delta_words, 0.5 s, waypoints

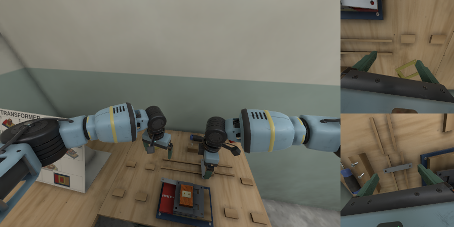R 158 505 288, 1 100 0, -15 0 -99, 106. L -57 494 337, 0 100 -1, -93 0 36, 106. Head 0 38. Camera 565, 0 62 79, 100 0 0

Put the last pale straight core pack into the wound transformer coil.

R right 0 L left 31 down 17 away 84 tipaway 1 ccw 38
